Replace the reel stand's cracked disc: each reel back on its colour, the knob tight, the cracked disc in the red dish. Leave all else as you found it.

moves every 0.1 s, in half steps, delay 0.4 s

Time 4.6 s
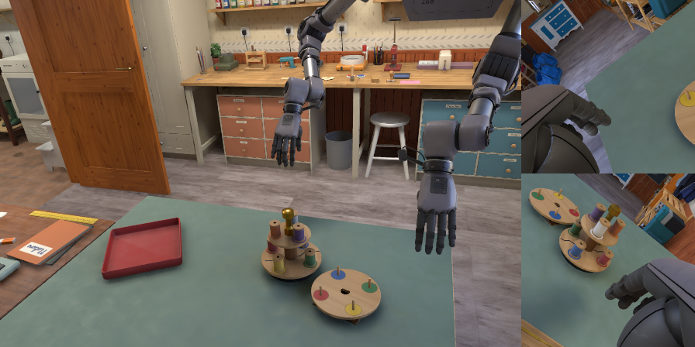C527 R515640562500600500464500407096t515488623i526605624m505606625r484606622l460602603e543557656 L582642445500600500536500593096t515512623i526395624m505394625r484394622l460398603e650575524

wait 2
Lr501511501l500502501
Lr504542494l505524507
Lr505563467l511553495
Lr504552447l512561467
Lr501524456l507540453
Lr500504478l502511465
Lr500501493l499498484
Lr500500495l500499494
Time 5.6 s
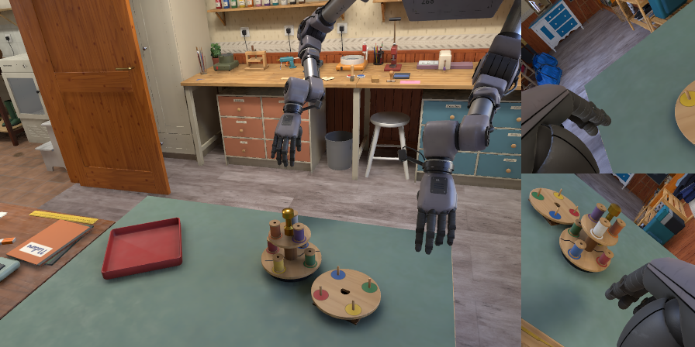C527 R515640562500600500464500407096t515488623i526605624m505606625r484606622l460602603e543557656 L582642445500600500536500593096t515512623i526395624m505394625r489449604l469438606e650575524

R504488493
R509470481 Lr500499498
R516448468 Ll500500499
R524428456
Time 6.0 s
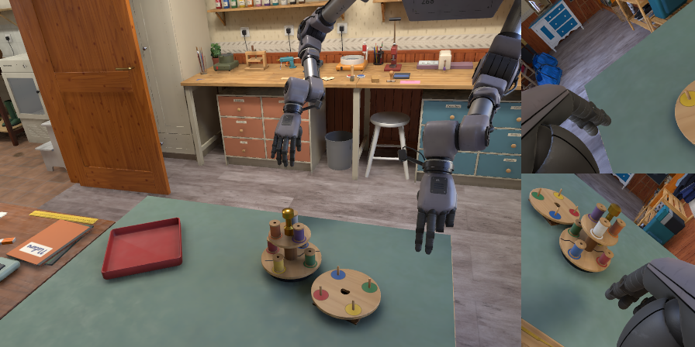C527 R515640562500600500464500407096t515488623i526605624m505606625r484606622l460602603e543557656 L582642445500600500536500593096t515512623i526395624m505394625r489461570l473462563e650575524

R527416449
R527414446
R527416449
R527416449
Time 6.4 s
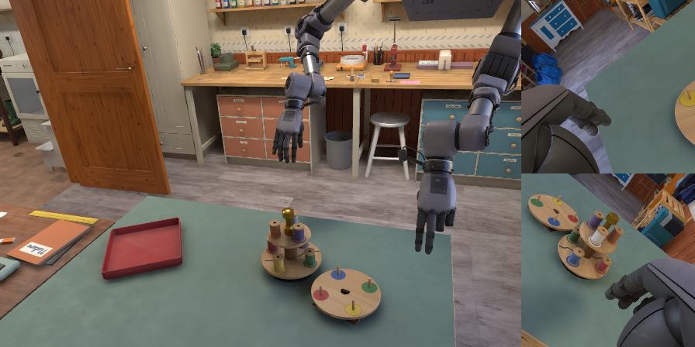C527 R518632557500600500464500407096t515488623i526605624m505606625r484606622l460602603e538553654 L582642445500600500536500593096t515512623i526395624m505394625r489460566l473463560e650575524

R522426455
R517446467
R512468481
R507488493
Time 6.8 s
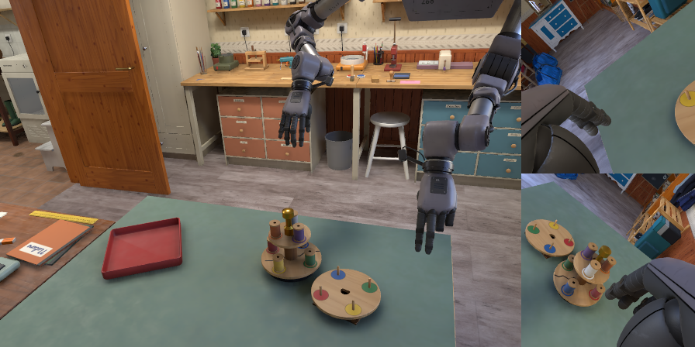C527 R523615547500600500464500407096t515488623i526605624m505606625r484606622l460602603e531550650 L582642445500600500536500593096t515512623i526395624m505394625r489460566l473462560e650575524

hold
hold
hold
L501500499
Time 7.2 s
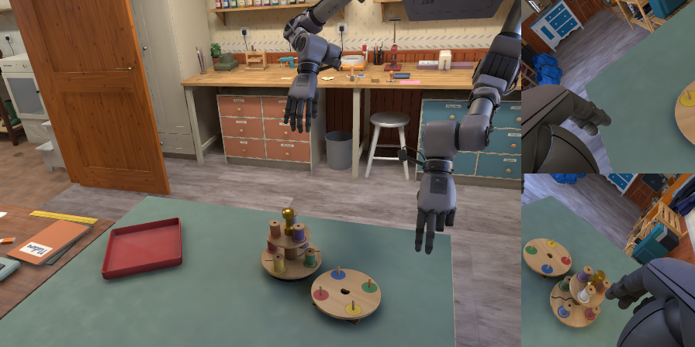C527 R527602539500600500464500407096t515488623i526605624m505606625r484606622l460602603e530555645 L582642445500600500536500593096t515512623i526395624m505394625r489460566l473462560e650575524

L508500488494498500500
L517498472489496501500
L531498458482494502500
L543494439473492503500
L553490427468492503500
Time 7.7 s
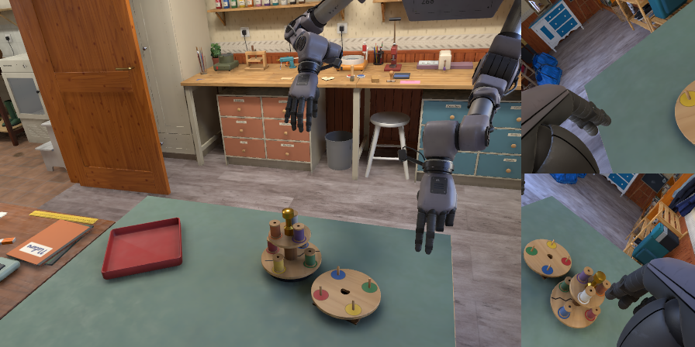C527 R527602539500600500464500407096t515488623i526605624m505606625r484606622l460602603e531556645 L582642445500600499535501594096t515512623i526395624m505394625r489460566l473462560e650575524

L563480416459494503500
L570472412453498504500
L575464414451502504500
L580454416446508505500
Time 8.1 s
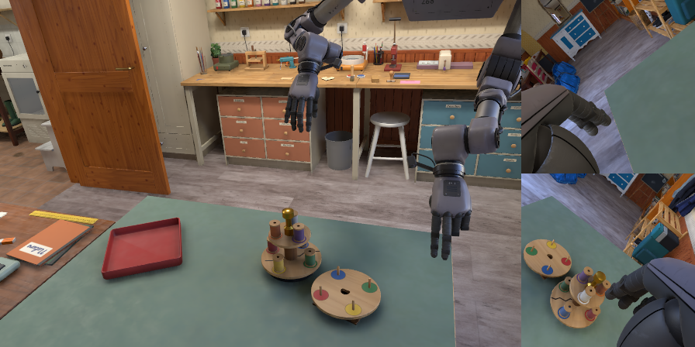C527 R527602539500600500464500407096t515488623i526605624m505606625r484606622l460602603e531556645 L590641433499599483531516594096t515512623i526395624m505394625r489460566l473462560e655577522

L579446426446514505500
L579440437446524502500
L574440454450532501500
L572446474457540496500
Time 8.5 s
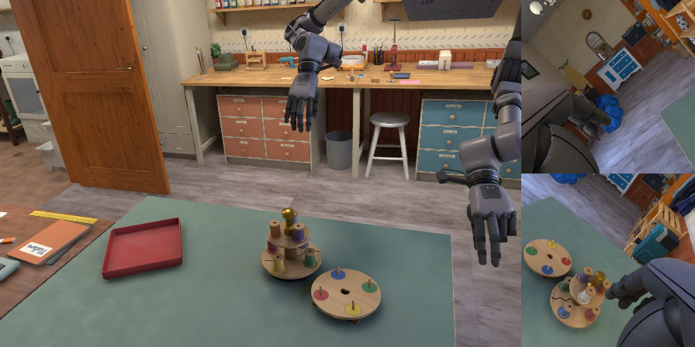C527 R527602539500600500464500407096t515488623i526605624m505606625r484606622l460602603e531555645 L606633413496587450529549582096t515512623i526395624m505394625r489460566l473462560e665580519

L568456494464548492500
L566472514474554484500
L571490529483558480500
L577506543496558475500
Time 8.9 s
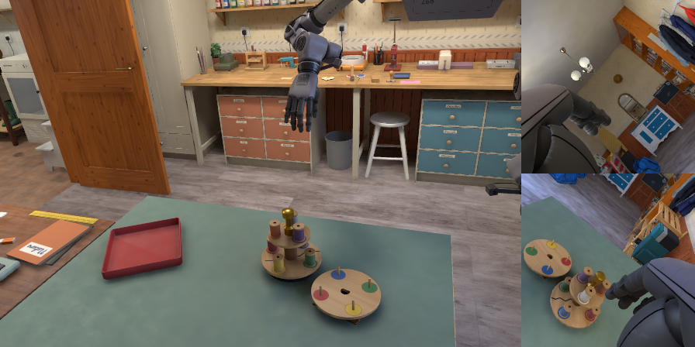C527 R528602539500600500464500407096t515488623i526605624m505606625r484606622l460602603e531555645 L622620399481561423542576550096t515512623i526395624m505394625r489460566l473462560e681582516

L586520554507556469500
L598532562517554461500
L610536563525548458500
L622536565531540455500
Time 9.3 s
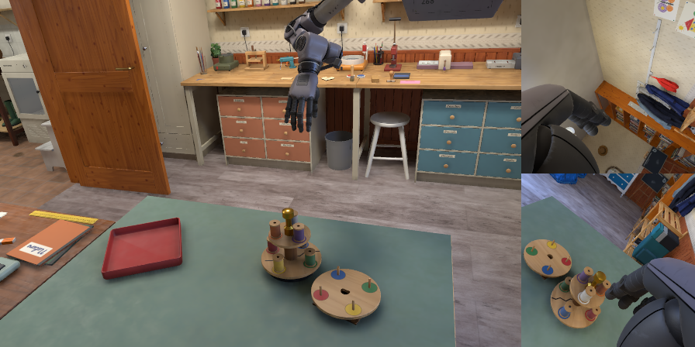C527 R528602539500600500464500407096t515488623i526605624m505606625r484606622l460602603e531555645 L634614402459552425563576518096t515512623i526395624m505394625r489460566l473462560e694582515

L629532564532534453500
L629524561533526455500
R499500499 L624512554533518457500
L618506551532514459500
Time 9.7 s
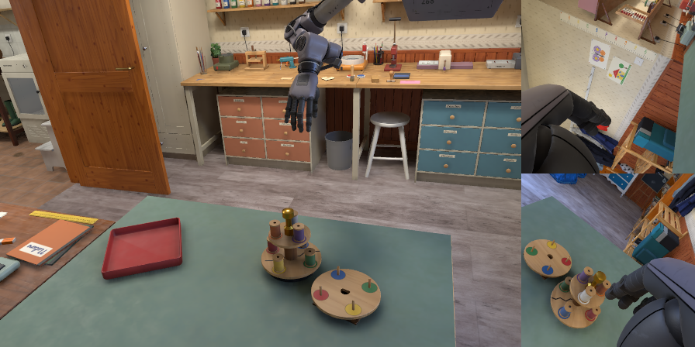C527 R527602539500600500464500407096t515488623i526605624m505606625r484606622l460602603e531555645 L659622418452575454586551494096t515512623i526395624m505394625r489460566l473462560e714578514

L604498543528510463500
L585494534523506469500
L568492527519502474500
L546494518513502482500
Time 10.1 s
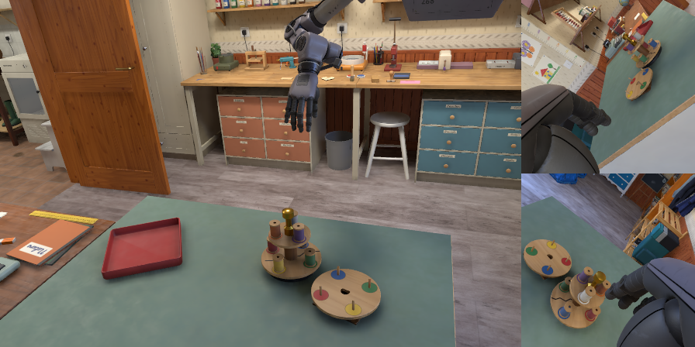C527 R527603539500600500464500407096t515488623i526605624m505606625r484606622l460602603e531556644 L688628432476595482597522487096t515512623i526395624m505394625r489460566l473462560e726572514

L525496512507502490500
hold
L501500501501500499500
hold
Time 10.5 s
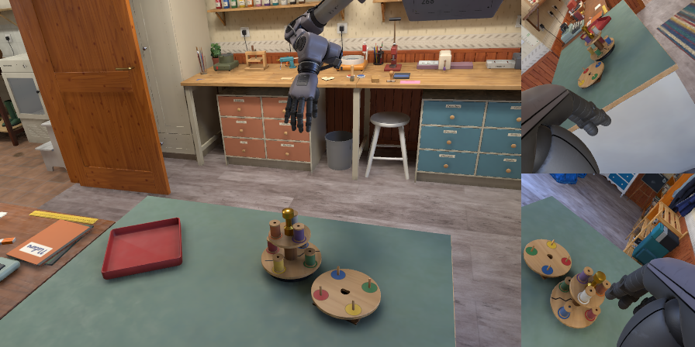C527 R527603539500600500464500407096t515488623i526605624m505606625r484606622l460602603e531556644 L706626440497600498599502485096t515512623i526395624m505394625r489460566l473462560e731569513

L499500499
hold
hold
B500499498
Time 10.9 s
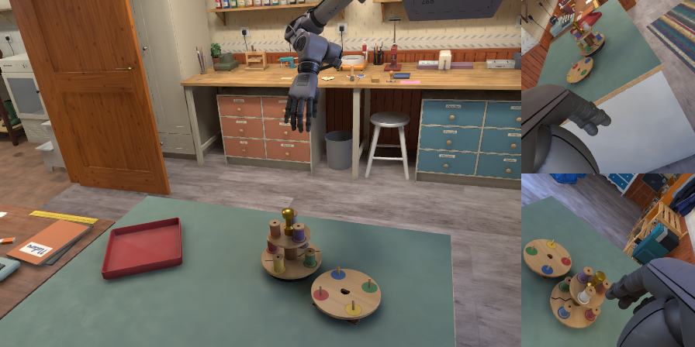C527 R527603539500600500464500407096t515488623i526605624m505606625r484606622l460602603e531556644 L709626441500600500599500485096t515512623i526395624m505394625r489460566l473462560e731569514

B502495491
B503489480
B505483470
B506478460
B507473451
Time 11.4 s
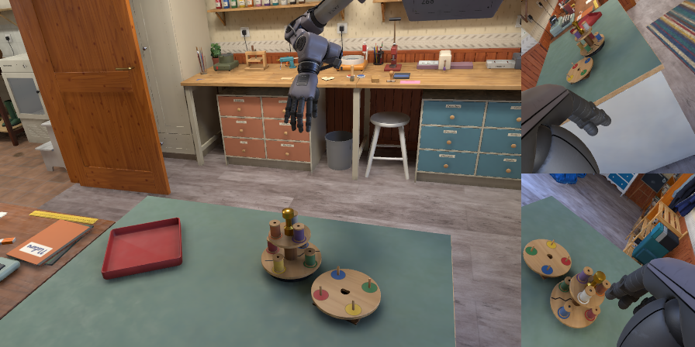C527 R527603540500600500464500407096t515488623i526605624m505606625r484606622l460602603e531556646 L708626441500600500599500484096t515512623i526395624m505394625r489460566l473462560e729569513

B508469443
B509466438
B510462431
B510460426
